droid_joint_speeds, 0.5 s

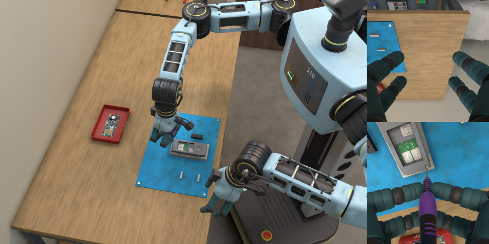R joints 88 22 -92 82 -92 87 -163, 517 -61 78, 1 0 -100, 73 68 1, 3, tips 18 -10 107, 19 9 107, -19 5 109, -19 -5 109. L joints 122 67 -114 119 96 -70 -69, 479 233 178, 31 -17 -94, 49 87 0, 58, tips 19 37 131, 19 -36 131, -19 -37 131, -19 36 131. Torso joints 658. Base. Camera 707 680 1135, -19 -59 -79, -95 31 0

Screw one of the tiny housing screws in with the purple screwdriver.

[-0.01, -0.01, -0.01, -0.01, -0.01, -0.01, 0.00, 1.00, 0.000, 0.000, 0.000, 0.000, 0.000, 0.000, 0.000, 0.000, 0.000, 0.000, 0.000, 0.000, 0.00, -0.01, 0.00, -0.01, 0.00, 0.00, 0.00, 0.48, 0.000, 0.000, 0.000, 0.000, 0.000, 0.000, 0.000, 0.000, 0.000, 0.000, 0.000, 0.000, 0.000, 0.000, 0.000, 0.000]
